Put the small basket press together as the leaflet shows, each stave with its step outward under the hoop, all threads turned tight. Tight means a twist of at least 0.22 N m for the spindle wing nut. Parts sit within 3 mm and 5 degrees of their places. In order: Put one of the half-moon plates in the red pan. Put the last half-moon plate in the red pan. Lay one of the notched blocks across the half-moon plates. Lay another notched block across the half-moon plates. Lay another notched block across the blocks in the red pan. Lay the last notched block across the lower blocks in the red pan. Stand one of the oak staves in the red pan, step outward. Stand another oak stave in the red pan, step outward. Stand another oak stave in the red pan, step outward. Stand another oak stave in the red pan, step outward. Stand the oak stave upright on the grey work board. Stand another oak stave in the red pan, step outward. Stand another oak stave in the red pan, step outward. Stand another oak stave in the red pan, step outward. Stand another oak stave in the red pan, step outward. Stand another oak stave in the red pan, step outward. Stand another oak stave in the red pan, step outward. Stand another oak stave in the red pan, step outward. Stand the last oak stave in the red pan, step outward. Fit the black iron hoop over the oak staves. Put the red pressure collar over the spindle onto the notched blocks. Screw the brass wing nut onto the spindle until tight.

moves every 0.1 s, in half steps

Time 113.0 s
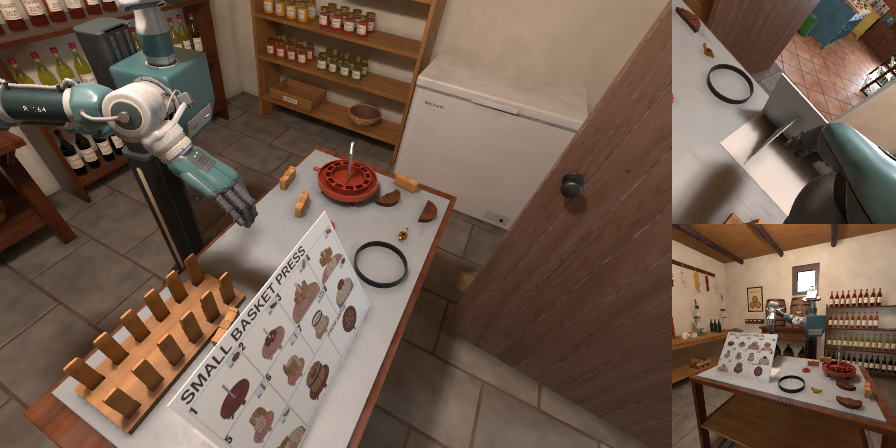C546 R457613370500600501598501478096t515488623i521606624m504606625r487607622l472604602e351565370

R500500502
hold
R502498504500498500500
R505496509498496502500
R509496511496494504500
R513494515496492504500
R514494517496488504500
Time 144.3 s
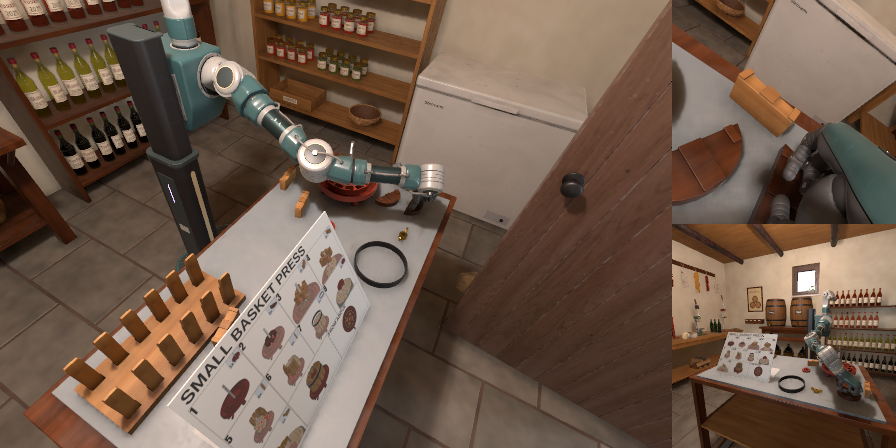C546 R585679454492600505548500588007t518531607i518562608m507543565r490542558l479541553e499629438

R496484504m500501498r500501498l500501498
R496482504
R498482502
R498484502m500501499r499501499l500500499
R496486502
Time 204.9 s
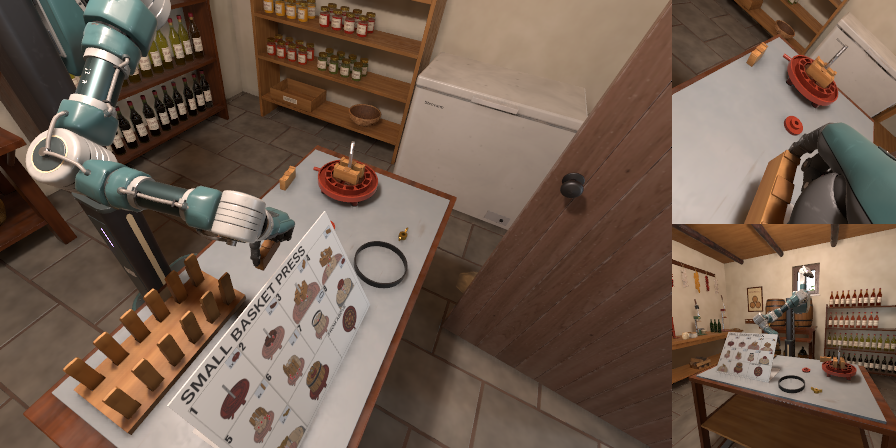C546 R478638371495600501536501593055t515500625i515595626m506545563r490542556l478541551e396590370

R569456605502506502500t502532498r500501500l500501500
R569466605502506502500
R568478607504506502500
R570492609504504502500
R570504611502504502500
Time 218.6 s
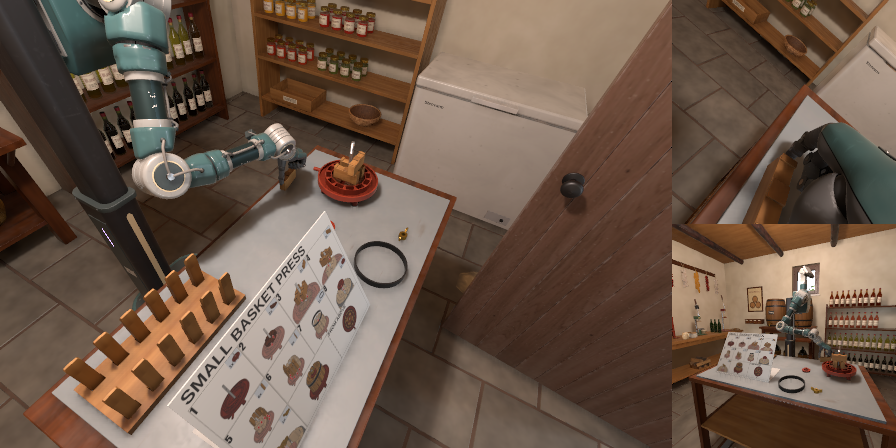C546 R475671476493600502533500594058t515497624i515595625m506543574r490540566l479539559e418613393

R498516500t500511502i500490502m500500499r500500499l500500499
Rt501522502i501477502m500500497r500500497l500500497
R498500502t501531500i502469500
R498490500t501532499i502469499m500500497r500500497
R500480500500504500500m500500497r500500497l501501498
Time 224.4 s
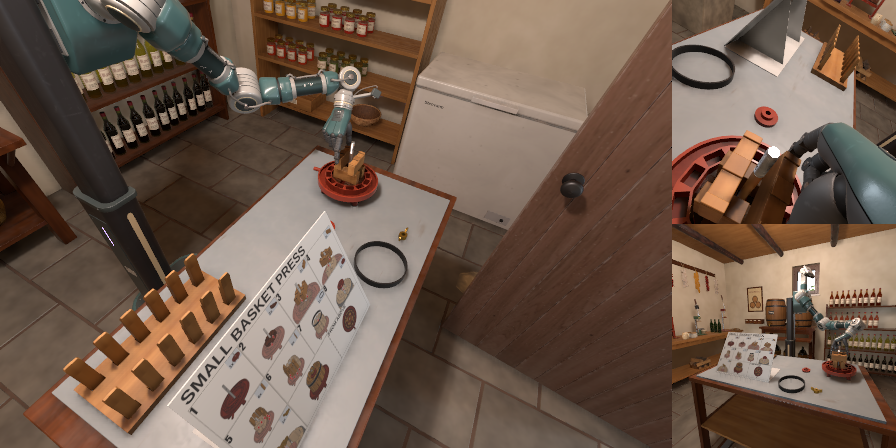C546 R521648477516598490455498411055t515499625i515594626m506545563r490543556l478542551e444605484

R507502495510500519500
R505502494508500517500t500527500i501473500
hold
R498500498502500502500
hold
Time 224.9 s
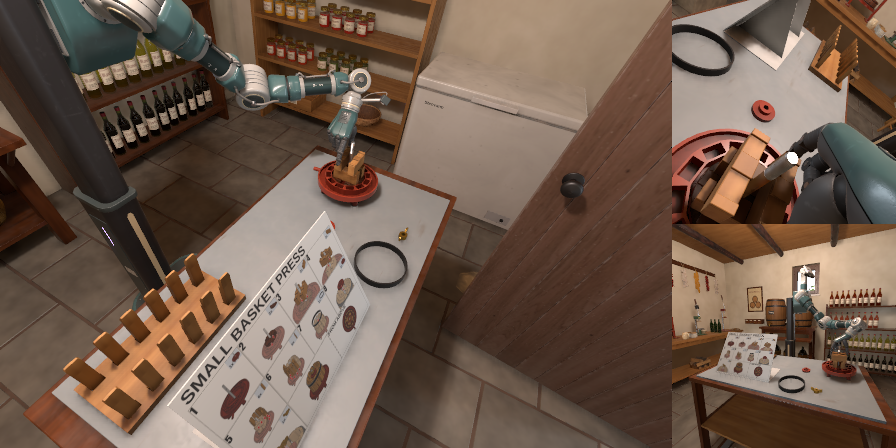C546 R523649476505600496455499411055t515499625i515594626m506545563r490543556l478542551e450602483

hold
Rt500513501i501487501
Rt499500500i500499500
Rt500499500i500501500
Rt500499500i500501500
Rt500499500i500501500
Rt500498500i500502500
Rt500494499i500506499m500499504r500500503l500498503
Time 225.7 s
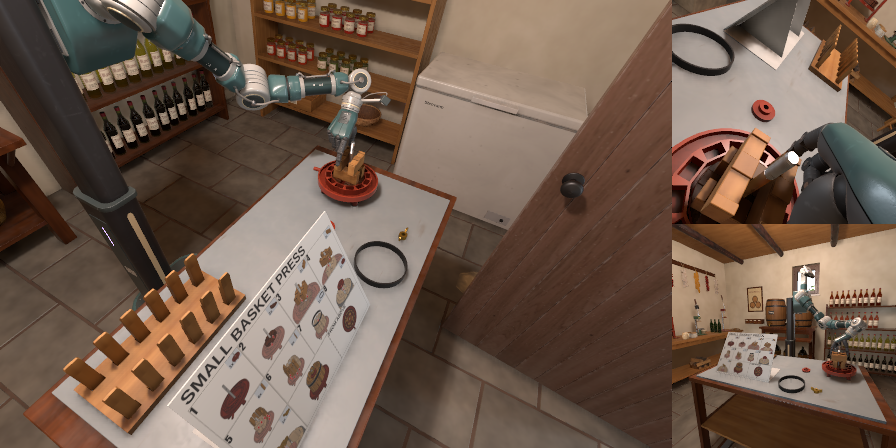C546 R523649476505600496455499411061t515496624i515598625m506545563r490543556l478542551e450602483

Ri500506499m500498507r500499504l500499503
Rt500496499m500498507r500498507l501498506
Rm500500506l500500504
Rm500500505r500500504l500500503
Rr500500502l500500502
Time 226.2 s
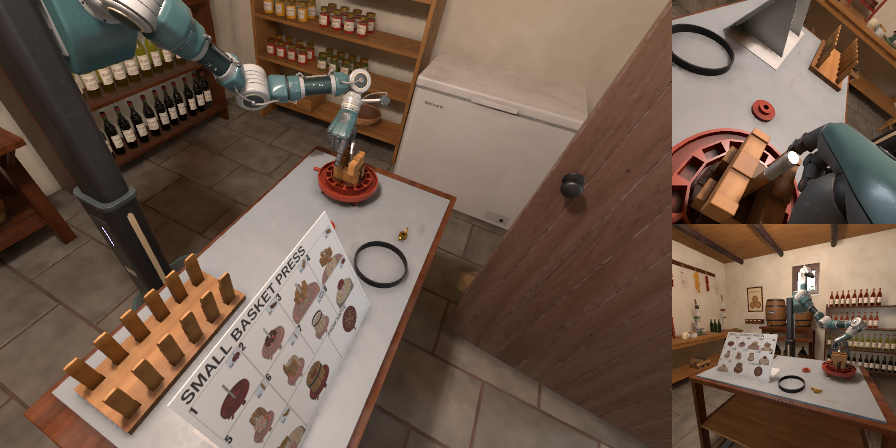C546 R523649476505600496455499411068t515490623i515604624m506544572r490541563l478540557e450602483

Rr500500502
hold
Rr500500502l500500501
hold
hold
Rt500499500l501499501
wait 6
R496496500
R496494500
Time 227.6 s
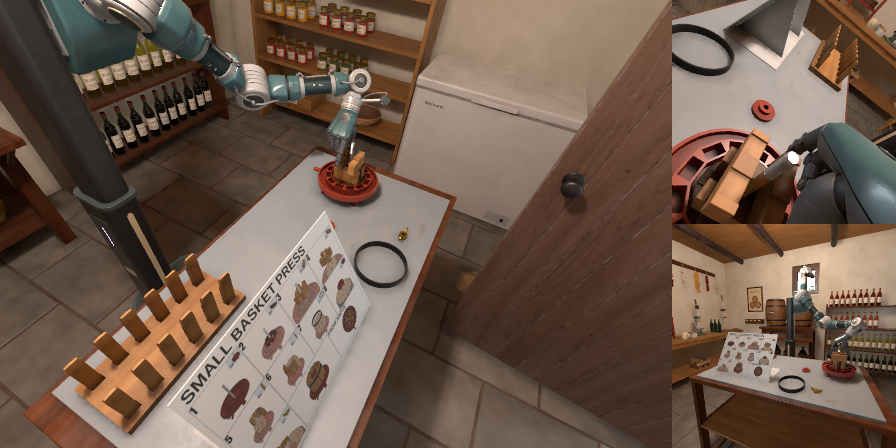C546 R523649476505600496455499411069t514489623i515604624m506543574r490541566l479539560e450602483

R496490500
R496486500
R490472503e497492516
R479452508e485482537
R471430513e475468556
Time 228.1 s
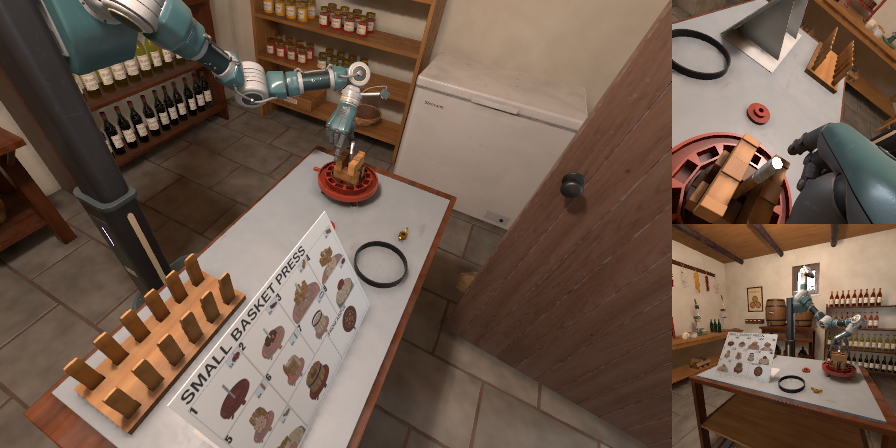C546 R521645477505600496455499411069t515489623i515604624m506543574r490541566l479539560e448601487

R466408515e474454568
R473392512e484440569
R486380505e500428562
R496376498e513422551
R498378496e516420544
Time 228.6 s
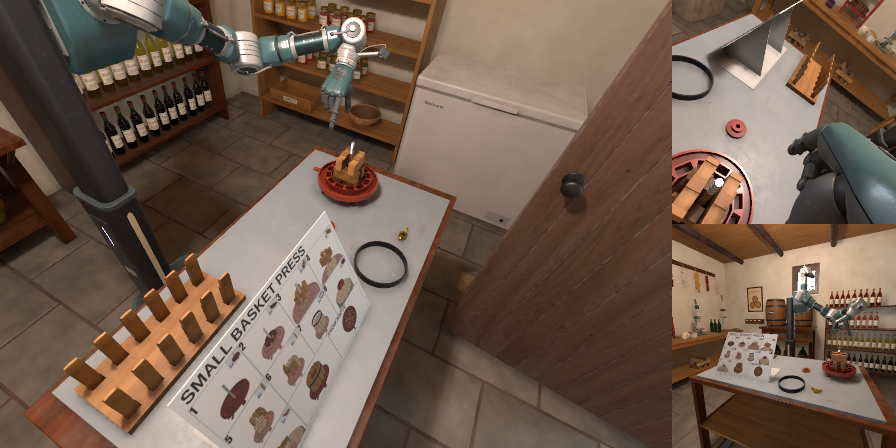C546 R516618480506600497455500411069t515489623i515604624m506543574r490541566l479539560e443585504

R496396498e515432532
R496426500e512450519
R496460500e509470511
R498484500
hold
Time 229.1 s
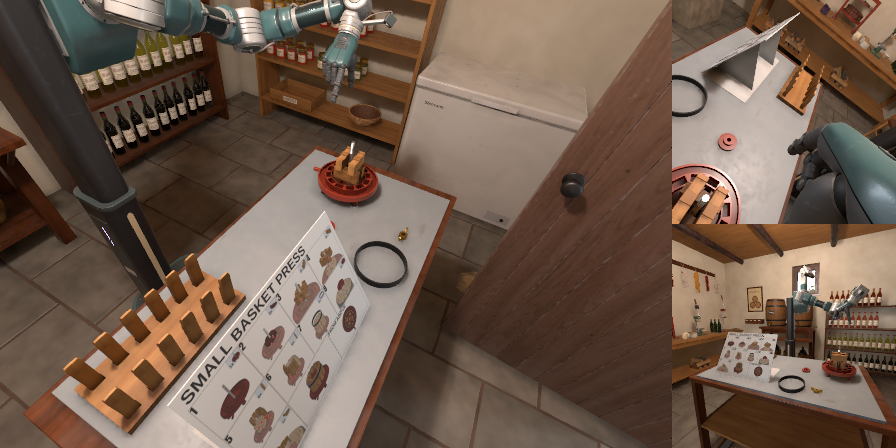C546 R516598479505600496455499411069t515489623i515604624m506543574r490541566l479539560e445573509

hold
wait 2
Ri502501500m500500504
Ri505501500m499501520
Rt501499500i507502500m498529544
Ri507502500m499555545
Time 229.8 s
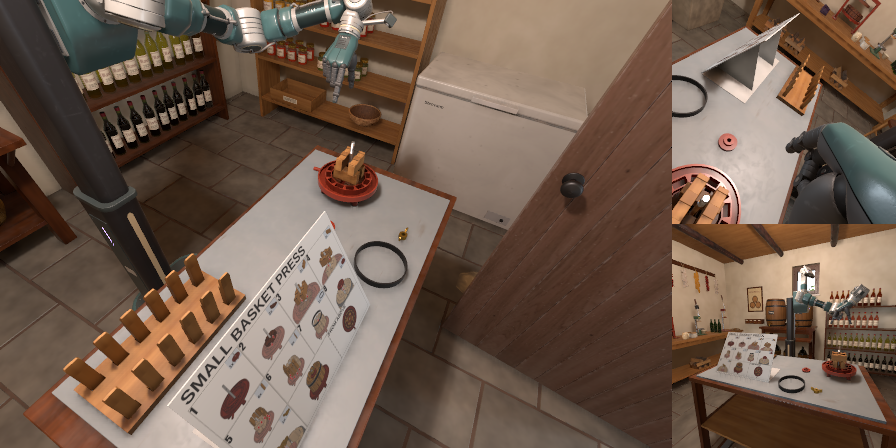C546 R516598479505600496455499411071t515489623i519605624m505546597r490541566l479539560e445574509

Rm501553529
Rt500499500i502500500m502535508
Rm501517500
hold
hold
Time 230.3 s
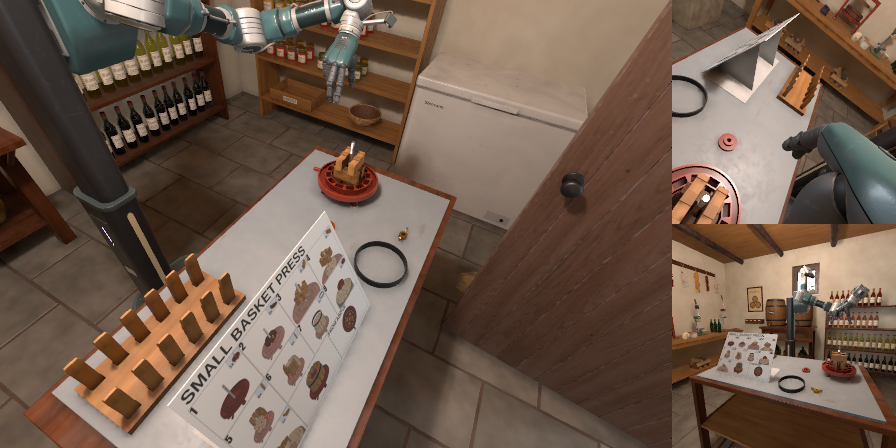C546 R516598479505600496455499411096t515488623i523604625m506605626r490541566l479539560e445574509

R496504498
R496516498e504518496
R496530500e506532499
R496540500e506542499
R498548500e504546498
